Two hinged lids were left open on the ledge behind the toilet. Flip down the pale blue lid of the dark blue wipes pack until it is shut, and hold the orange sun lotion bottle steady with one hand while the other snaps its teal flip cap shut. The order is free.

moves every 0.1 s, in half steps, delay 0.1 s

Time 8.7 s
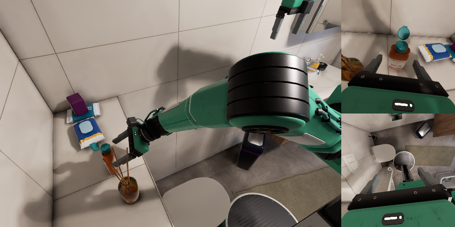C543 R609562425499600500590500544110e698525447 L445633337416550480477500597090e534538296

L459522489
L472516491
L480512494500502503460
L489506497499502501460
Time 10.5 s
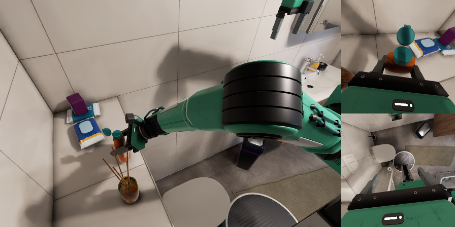C543 R610562425499600500590500544110e698525447 L446633348414550495495501600062e533540296

R499502499499500501460 L576510585501532501500
R484514504497500508460 L577510584500532500500
R466530511493500515460 L580508584500534500500
R443548519488500525460 L582508585500534500500
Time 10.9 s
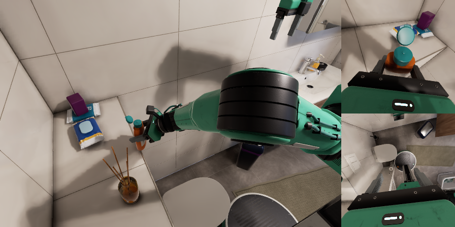C543 R608564425497600499590503544090e698526448 L459636363414550513515501599062e532542295

R425562522484500532460 L580508587501534499500
R415566526482498534460e478560546 L580510587501532499500
R412568526481498535470e476566545 L580510584500532500500
R410568525481500538500 L582508582501534501500
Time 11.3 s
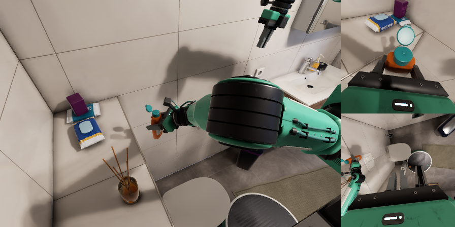C543 R590577431475596487586528543000e694536456 L478639384421550534540500592062e528547296

R412566523481500538500 L582508580501534501500e474532522
R415564524482500539500 L583508581500532500500e472532532
R413564525482500539500 L582508582500532500500e471534536
R412566526481500538500 L583508584501534499500e472534540
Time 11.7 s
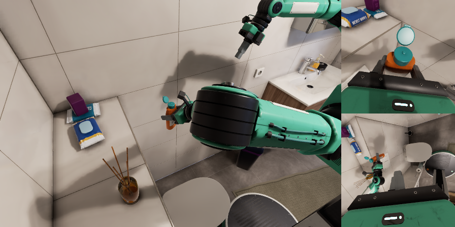C543 R571592436451584475575555537000e690552465 L494641401430550552560501580062e523553301

R412564526482500536500 L582508582501534499500e475526552
R412564526481500538500 L583510581500534500500e477518563
R415560526481500538500 L582510580500534500500e484508573
R419558525482500536500 L580508575500532500500e490502576
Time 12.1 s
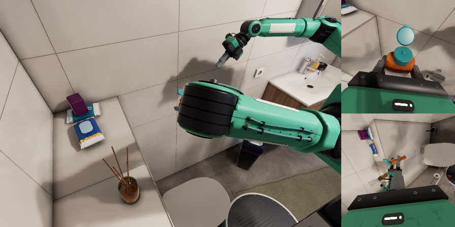C543 R552605443432565465558576529000e683573471 L511644419445550566577501564062e518558311

R425554522484500535500 L575506570500528500500e494500575
R442542517487500527500 L560504554501522499500e497500561
R459530512491502520500 L542502538501516499500e499500545
R480512505495502513500 L522498517501510501500e499500525
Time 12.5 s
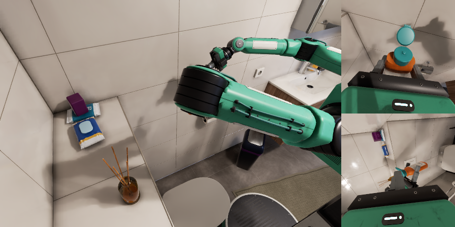C543 R537616448421546458541589521000e674597471 L524646432458550575587500549062e517558325

L511498503
hold
hold
hold
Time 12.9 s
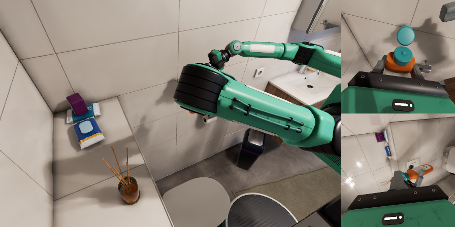C543 R536617448419542458537591519000e673602470 L526646434460550577589500546062e517558328

hold
R504496499
L501498499
R506494497
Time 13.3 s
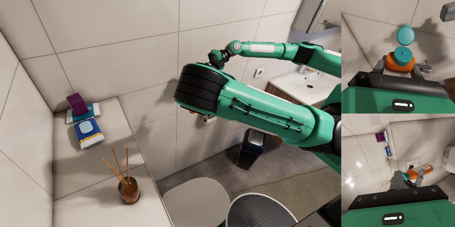C543 R536618448419542459538591519000e673602470 L526646434460550577589500546062e517558328

R506496497
hold
hold
R490506490
R478514483500498500500
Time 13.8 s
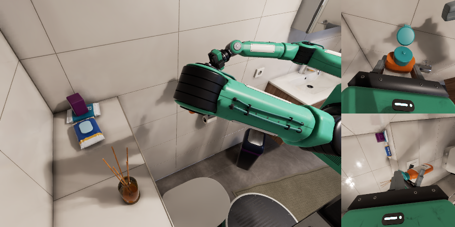C543 R536617448419542459537591519000e673602470 L526646434460550577589500546062e517558328

R467522474 L503496497
R462522475
R467520477
R472516480
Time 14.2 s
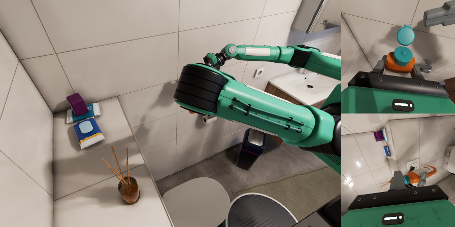C543 R530621445420542458538591519000e666605465 L526646434460550577589500546062e517558328

R478512483
R481508483e469500477
R496496479e485492490
R512484472
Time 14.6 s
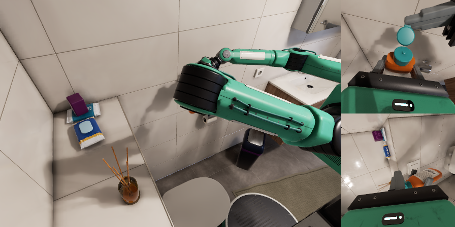C543 R523625441420542458538591519000e660606461 L526646434460550577589500546062e517558328

R519480474
R518486475
R515492481
R513498482
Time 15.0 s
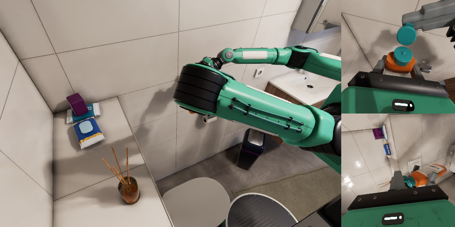C543 R524622436420542458537591519000e662603462 L526646434460550577589500546062e517558328

R515500475
R521500467
R526500461
R525500465
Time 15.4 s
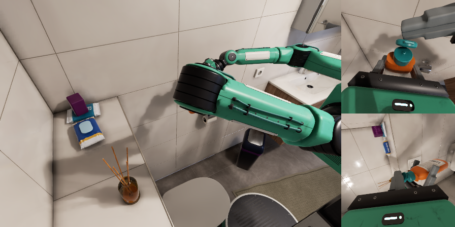C543 R527622431420542458537591519000e663602464 L526646434460550577589500546062e517558328

R516504476e501494501
R507510490e494500497
R503508497e493508496
hold
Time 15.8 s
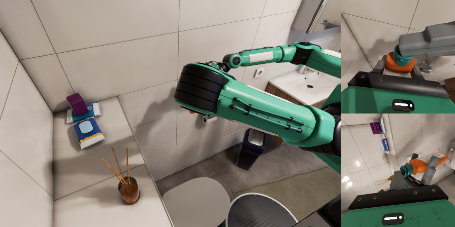C543 R529624426420542458537591519000e665599465 L526646434460550577589500546062e517558328

hold
L504494499500500500500
hold
hold
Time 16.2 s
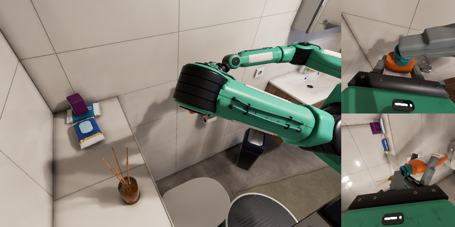C543 R529624426420542458537591519000e665600465 L526646434460550577589500546062e517558328

R515482505
R528466512 L500496494
R546448522 L486494480500494500500
R562442527500500500540 L470490460500484500500
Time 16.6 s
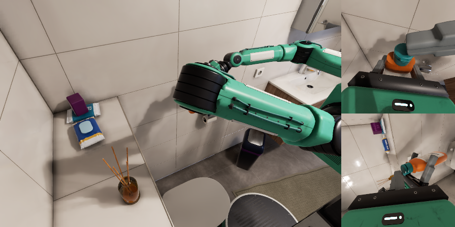C543 R531621427420542458537591519000e667598467 L525646434460550577589500546062e517557328

R574442534500500500540 L448486439500476500500
R578444539500500500540e567476533 L432486424500470500500
R577450537500500500540e570480530 L421484415500468500500
R570456533500498500540e565486524 L419484412500466500500
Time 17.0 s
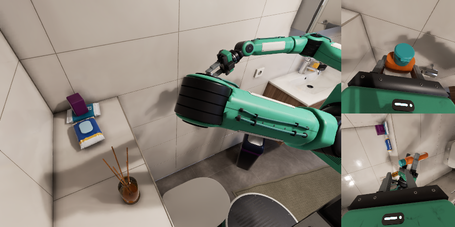C543 R545610434419542458537591519046e681591473 L515644423449550570581500559062e517558316

R556468527500498500540e546496517 L419484412499464501500
R539476521500500500524 L419484412499464501500
R522488512500500500500 L417484410499464501500
L416484406499464501500
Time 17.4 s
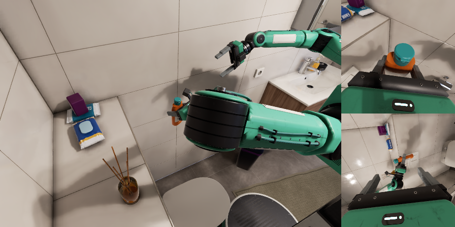C543 R557603440419542458537591519110e692588477 L497642405434550556564500576062e521556301

L417484405499464501500
L417482405500464500500
L420484408500464500500
L420482408499464501500
